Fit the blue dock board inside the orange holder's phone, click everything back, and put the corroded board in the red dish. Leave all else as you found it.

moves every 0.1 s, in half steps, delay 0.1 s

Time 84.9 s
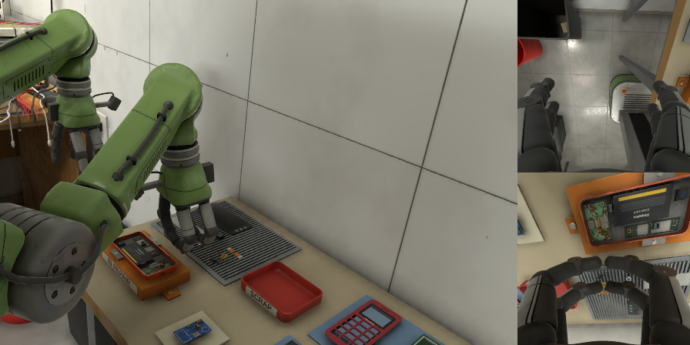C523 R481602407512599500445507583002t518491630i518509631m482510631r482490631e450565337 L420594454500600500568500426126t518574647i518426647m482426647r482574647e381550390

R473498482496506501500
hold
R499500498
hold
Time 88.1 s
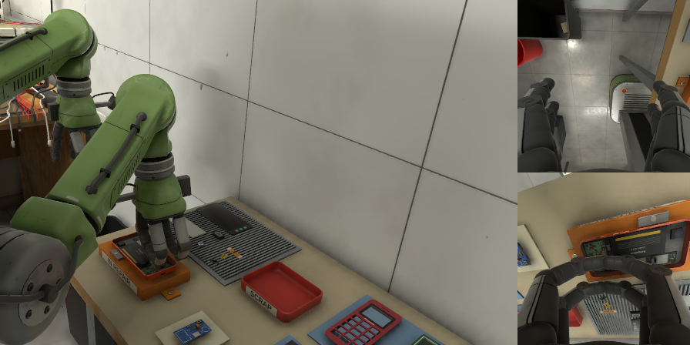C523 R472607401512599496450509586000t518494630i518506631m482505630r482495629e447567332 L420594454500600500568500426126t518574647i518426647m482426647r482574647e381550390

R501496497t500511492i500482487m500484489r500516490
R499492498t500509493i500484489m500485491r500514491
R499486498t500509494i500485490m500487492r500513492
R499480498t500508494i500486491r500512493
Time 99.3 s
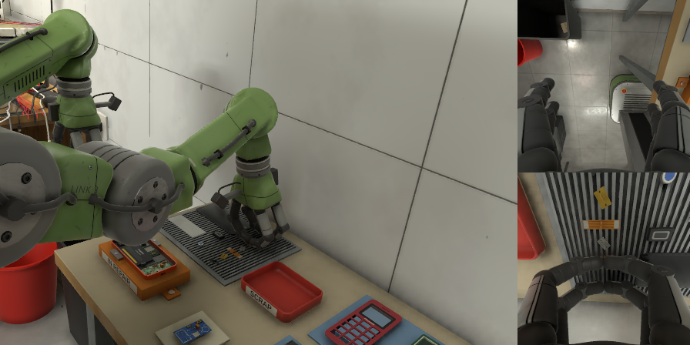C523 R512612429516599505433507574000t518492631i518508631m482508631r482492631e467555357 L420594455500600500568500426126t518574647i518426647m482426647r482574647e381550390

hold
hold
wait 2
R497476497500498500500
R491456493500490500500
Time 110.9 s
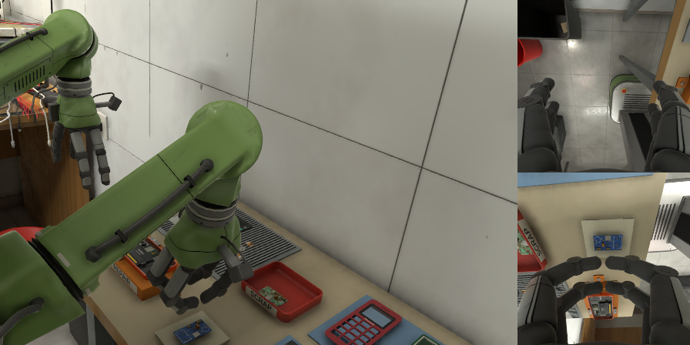C523 R487601373487598516423500436004t518490630i518510630m482509630r482491630e444561309 L420594454500600500568500426126t518574647i518426647m482426647r482574647e381550391

R499514498
R499532498
R499540498500498500500
R500536500
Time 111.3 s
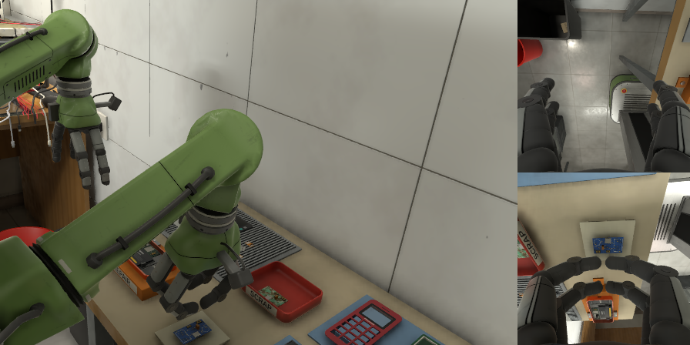C523 R487604373487598516423500436004t518490630i518510630m482509630r482491630e444563309 L420594454500600500568500426126t518574647i518426647m482426647r482574647e381550390

R500526500
R497514499
R497508499
R499504498
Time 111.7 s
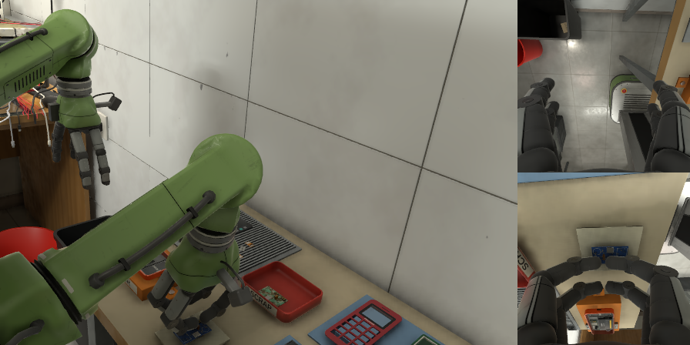C523 R487610373486598516424500435004t518490630i518510630m482509630r482491630e444565309 L420594454500600500568500426126t518574647i518426647m482426647r482574647e381550390

R499502498
hold
hold
Rt500503500i500498500m500498500r500502500
Rt500505500i500496500m500495500r500504500
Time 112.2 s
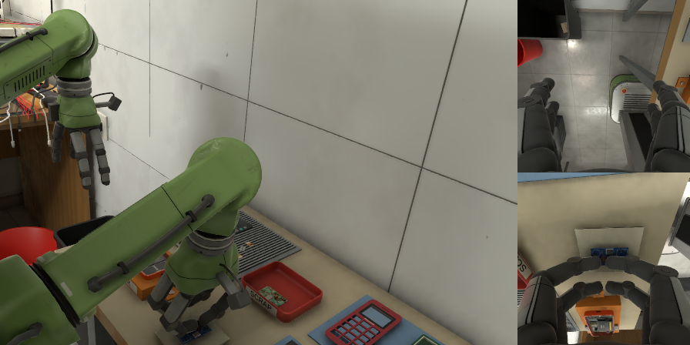C523 R487611373486598516424500435004t518490630i518510630m482509630r482491630e444566308 L420594454500600500568500426126t518574647i518426647m482426647r482574647e381550390

Rt500505500i500495500r500505500
Ri500495500
Rt500502498i500496497m500496497r500504497
Rt500506495i500490493m500490493r500510493
Rt500510492i500484488m500484489r500515489
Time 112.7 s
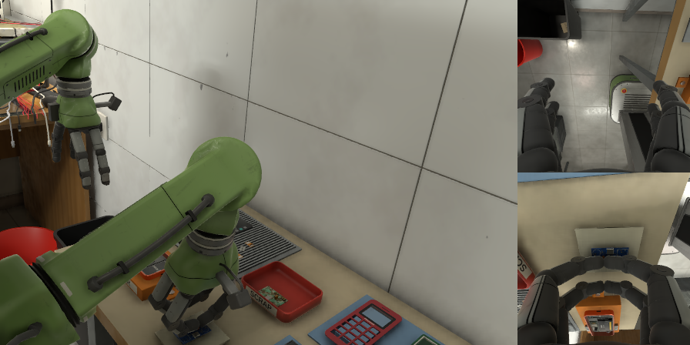C523 R487611373486598516424500435000t518494631i518507631m482506631r482494631e444566308 L420594454500600500568500426126t518574647i518426647m482426647r482574647e381550390

Rt500511492m500484489r500516489
Ri500483488
hold
R499498498
R499494498
R499492498
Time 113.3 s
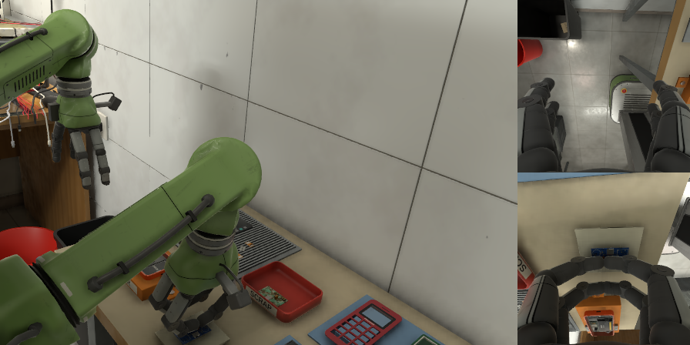C523 R487611373486598516424500435000t518494631i518507631m482505630r482495629e444566308 L420594454500600500568500426126t518574647i518426647m482426647r482574647e381550390

R499488498
R499480498
R498472501
R500468500
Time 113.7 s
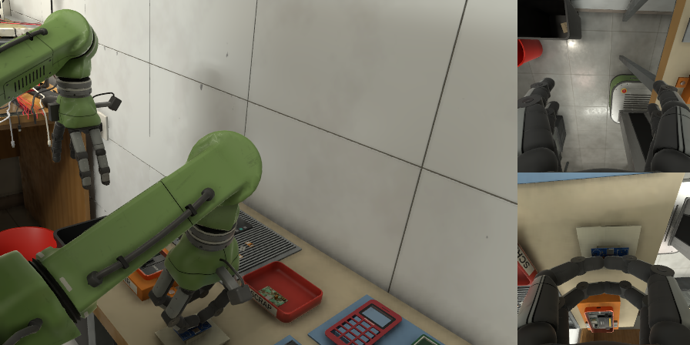C523 R487608373486598516424500435000t518494631i518507631m482505630r482495629e444565309 L420594454500600500568500426126t518574647i518426647m482426647r482574647e381550390

R500468500
R499478498
hold
hold
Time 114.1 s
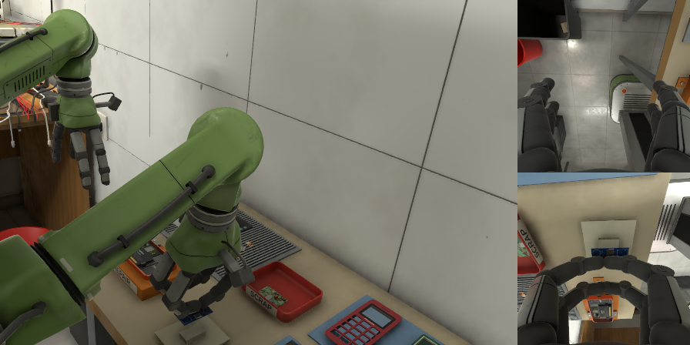C523 R487602373486598516424500435000t518494631i518507631m482505630r482495629e444562309 L420594454500600500568500426126t518574647i518426647m482426647r482574647e381550390

hold
R486498520499498498500
R470498547499498496500
R452496574498498494500
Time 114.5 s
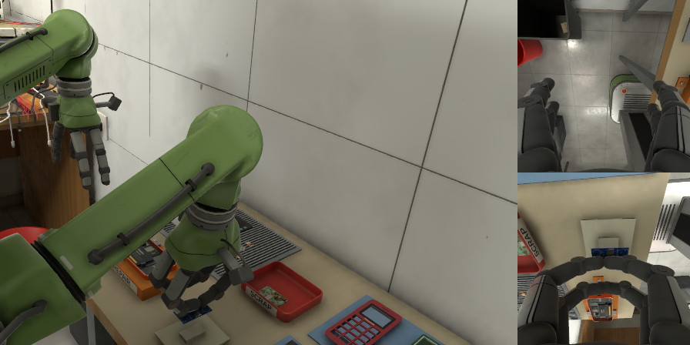C523 R487602374486598516424500435000t518494631i518507631m482505630r482495629e445562310 L420594454500600500568500426126t518574647i518426647m482426647r482574647e381550391

R443496590499498492500
R437496598499496492500
R438498594499496492500
R454514569
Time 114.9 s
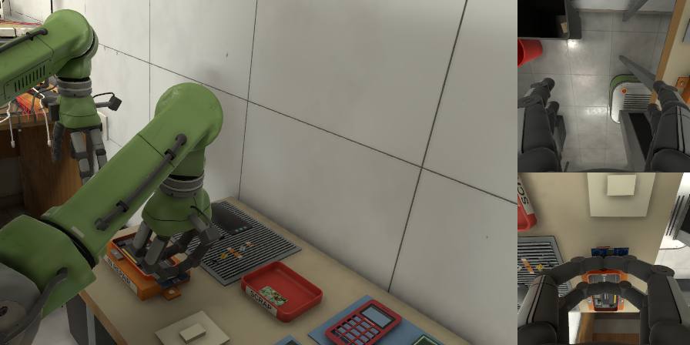C523 R475602392492599513425503434000t518494631i518507631m482505630r482495629e447563318 L420594454500600500568500426126t518574647i518426647m482426647r482574647e381550391

R473530539503500497500
R490524514
hold
hold
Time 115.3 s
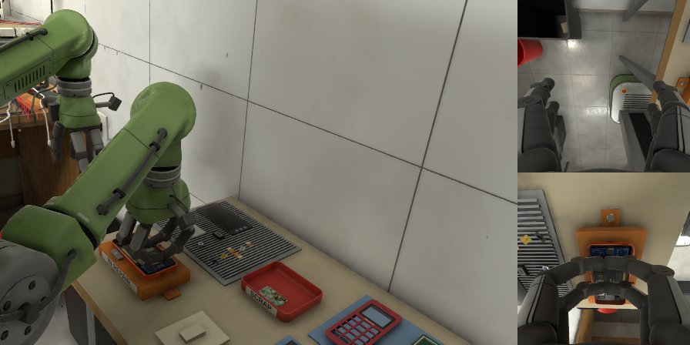C523 R469606403495599513426505433000t518494631i518507631m482505630r482495629e447565324 L420594455500600500567500426126t518574647i518426647m482426647r482574647e381550390

hold
R499502498
R499506498
R499508498
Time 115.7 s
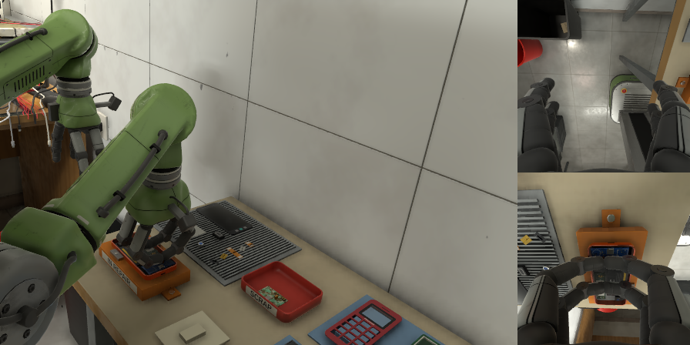C523 R469606403494599514426505433000t518494631i518507631m482505630r482495629e447566324 L420594454500600500568500426126t518574647i518426647m482426647r482574647e381550390

R499506498
R497504497
R495500498
R493500498
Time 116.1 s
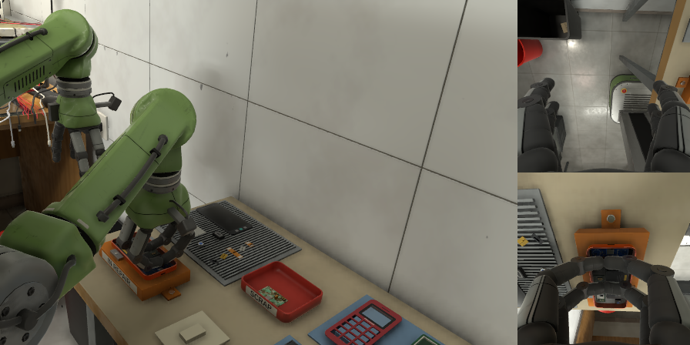C523 R469608403494599514426505433000t518494631i518507631m482505630r482495629e447566324 L420594455500600500568500426126t518574647i518426647m482426647r482574647e381550390

hold
R495500498503498508500
R497500497507498514500
R497500499
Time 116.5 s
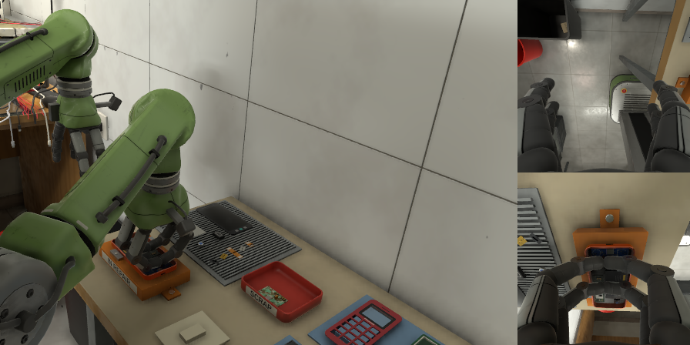C523 R468608403493599515426505433000t519494631i518507631m482505630r482495629e447566323 L420594454500600500567500426126t518574647i518426647m482426647r482574647e381550390

R499500498
hold
hold
hold
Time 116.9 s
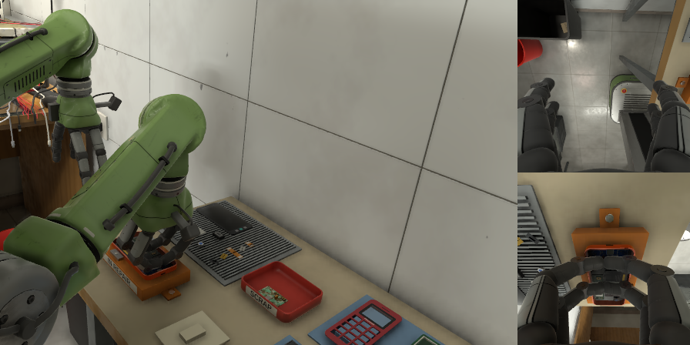C523 R468608402488598517426503432000t519494631i518507631m482505630r482495629e448567323 L420594454500600500568500426126t518574647i518426647m482426647r482574647e381550390

Rt500509494i500487491m500488492r500512493
Rt500503498i500495497m500495498r500504498
R499498498t500499500i500501500m500501500r500499500
Rt500498500
Rt500498500i500503500m500502499r500499499
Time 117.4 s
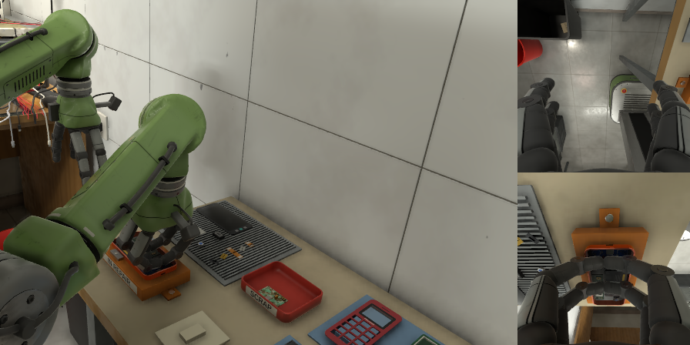C523 R468608402488598517426503432000t519493631i518507631m482506630r482493630e448567323 L420594454500600500568500426126t518574647i518426647m482426647r482574647e381550390

Rt500497500m500503500r500498500
hold
Rr500498501
hold
hold
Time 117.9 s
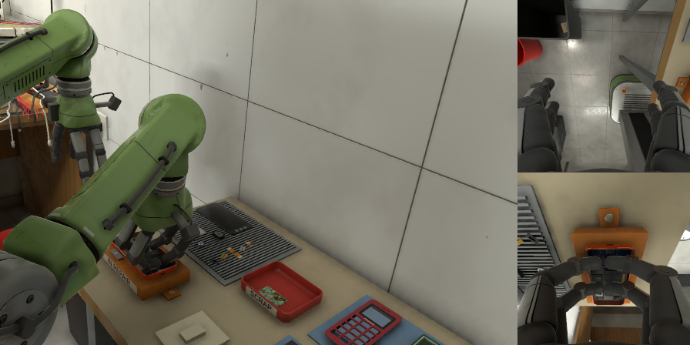C523 R468608402488598517426503433004t519490631i518510631m482509630r482491630e448567323 L420594454500600500568500426126t518574647i518426647m482426647r482574647e381550390

hold
R500496500
R500492500
R499484498
R499476498
R499468498
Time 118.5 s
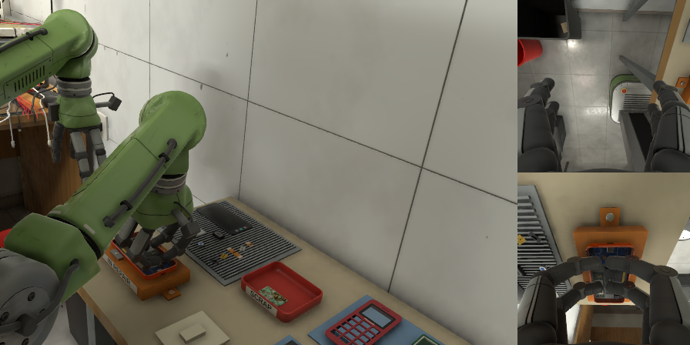C523 R468606403488598517426503433004t519490631i518510631m482509630r482491630e448566323 L420594455500600500568500426126t518574647i518426647m482426647r482574647e381550390

R499468498
R499478498
hold
R499498498
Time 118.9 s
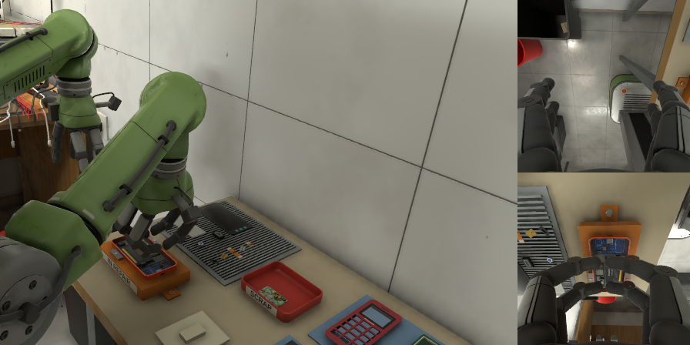C523 R468601403488598517426503433004t519490631i518510631m482509630r482491630e448564324 L420594454500600500568500426126t518574647i518426647m482426647r482574647e381550390

hold
R500498500501504502500t500501500
R512502509499516503500
R527504518498532501500
R545504531496552501500
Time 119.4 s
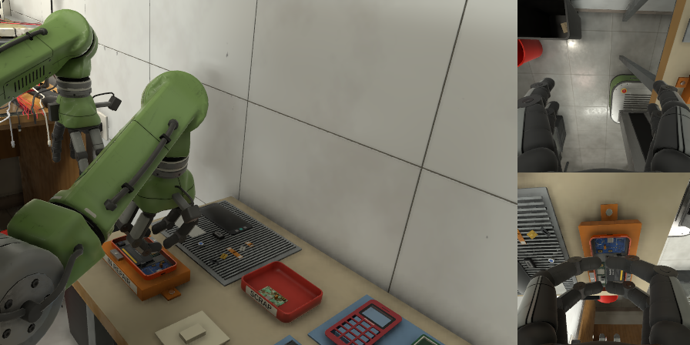C523 R469600403488598517423502436003t519491631i518510631m482510630r482491630e449564325 L420594454500600500568500426126t518574647i518426647m482426647r482574647e381550390

R559506541496568501500
R566506545496576501500
R571508545496580499500
R572508543494582500500
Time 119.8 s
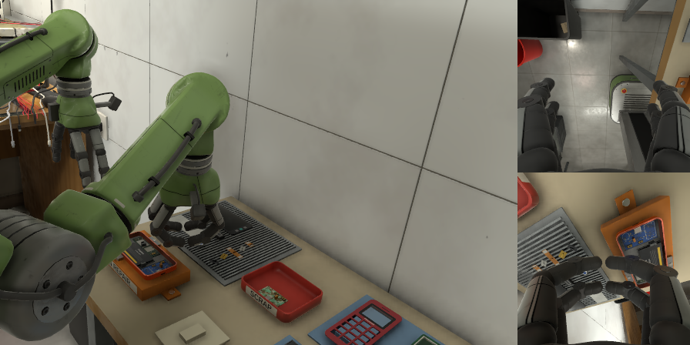C523 R481602411495598518403499476003t519491631i518510631m482510630r482491630e453564334 L420594455500600500568500426126t518574647i518426647m482426647r482574647e381550390

R571506541494582502500
R571506541496582501500
R571508539496582499500
R568508536496580499500
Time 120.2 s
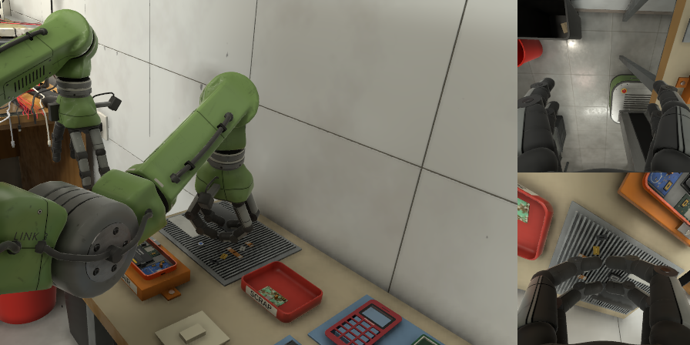C523 R496604421503599513406498534003t519491631i518510631m482510630r482491630e461561345 L420594455500600500568500426126t518574647i518426647m482426647r482574647e381550390

R564506531496576499500
R551504525497562499500
R536502517500544500500
R518500509500524500500
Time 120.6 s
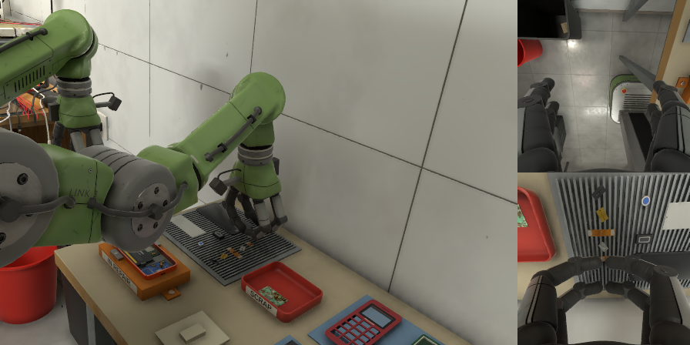C523 R510606427508599506436500577003t519491631i518510631m482510630r482491630e468555356 L420594455500600500568500426126t518574647i518426647m482426647r482574647e381550390

R506498500
hold
hold
R499520498
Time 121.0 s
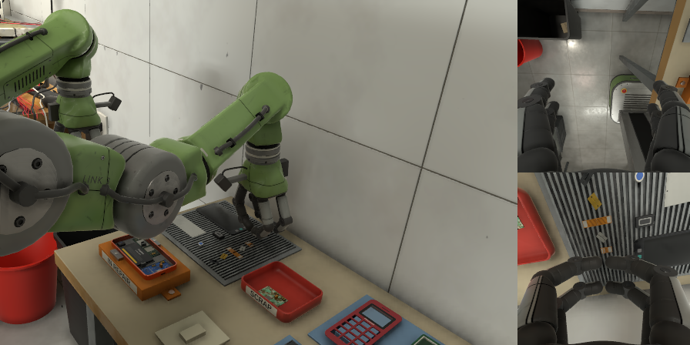C523 R512606429508600505445500584003t519491631i518510631m482510630r482491630e470553358 L420594455500600500568500426126t518574647i518426647m482426647r482574647e381550390

R498538501
R497534499
R499518498
R499508496
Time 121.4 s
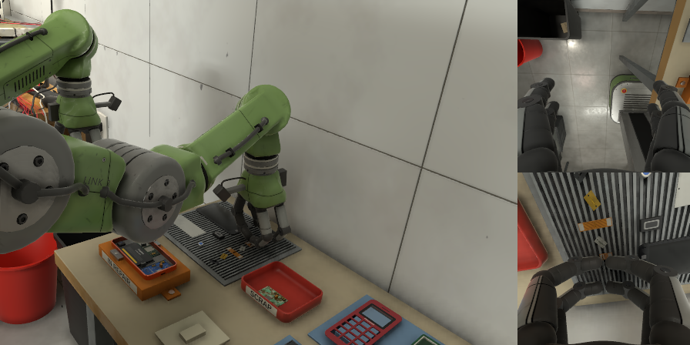C523 R512611429508600505445500583003t519491631i518510631m482510630r482491630e469555358 L420594455500600500568500426126t518574647i518426647m482426647r482574647e381550390

R499504496
hold
hold
Rt500503500i500497500m500498500r500502500
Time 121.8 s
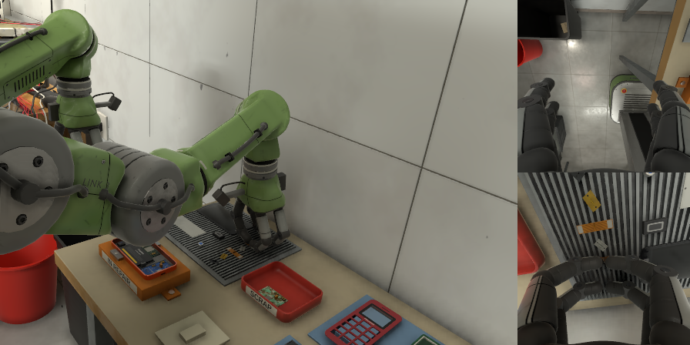C523 R512613429508599505445500583003t519491631i518510631m482510630r482491630e469555358 L420594455500600500568500426126t518574647i518426647m482426647r482574647e381550390

Rt500505500i500495500m500495500r500505500
Ri500495500
Rt500501499i500498498m500499499r500501499
Rt500502498i500495497m500495497r500505497
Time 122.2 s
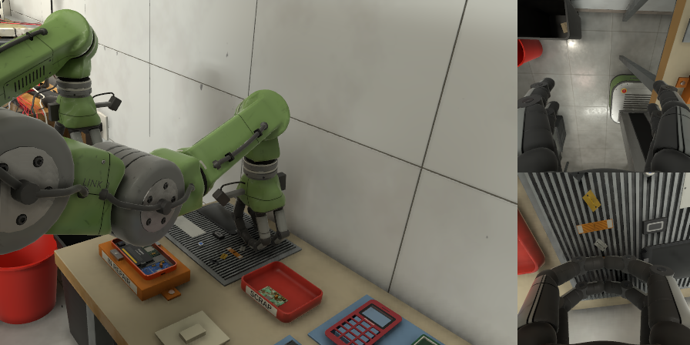C523 R512613429508599506445500583000t519495631i518507631m482507631r482493631e469555358 L420594455500600500568500426126t518574647i518426647m482426647r482574647e381550390

Rt500503497i500495496
Rt500504498i500494497m500494497r500506497
Ri500493496r500506496
Rt500505497i500492495m500493496r500507496
Ri500491495m500492496r500508496
Rt500506496i500490494m500492495r500509495
Ri500489494m500491495
Rt500507495i500489493m500490494r500510494
hold
Ri500489493
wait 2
R499498498
R499494498
R499490498
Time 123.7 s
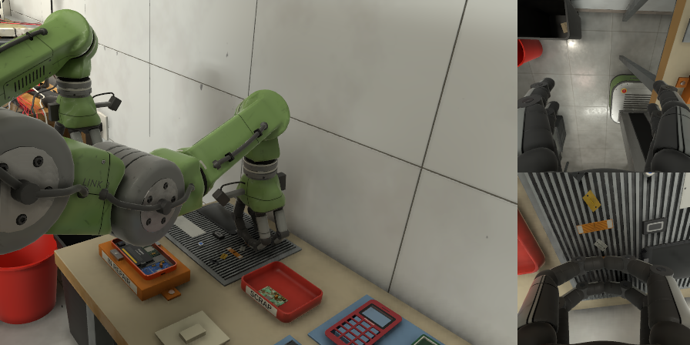C523 R512613429508600505445500583000t519494630i518506630m482506630r482494630e469555358 L420594455500600500568500426126t518574647i518426647m482426647r482574647e381550390

R499486498
R499482498
R499478498
R499474498
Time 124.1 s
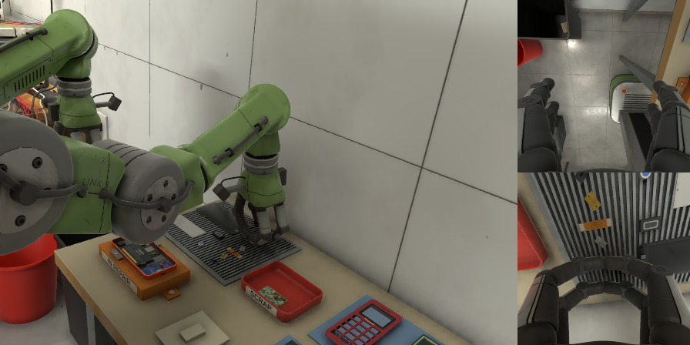C523 R512610429508599506445500583000t519494630i518506630m482506630r482494630e469555358 L420594455500600500568500426126t518574647i518426647m482426647r482574647e381550390

R499474498
R501484497
R499492498
hold
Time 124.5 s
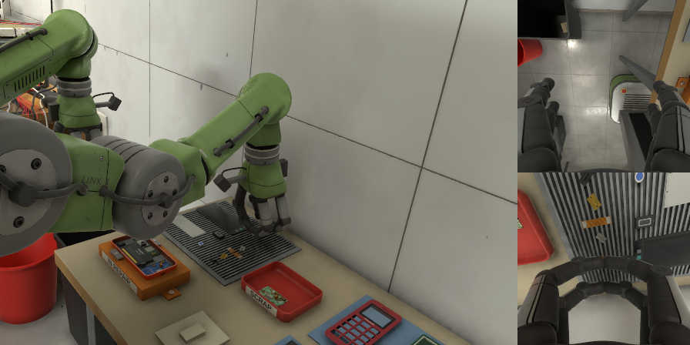C523 R512606429508599506445500583000t519494630i518506630m482506630r482494630e469554358 L420594455500600500568500426126t518574647i518426647m482426647r482574647e381550390

hold
R480494484499498498500
R456490467498496494500
R430486446495494493500
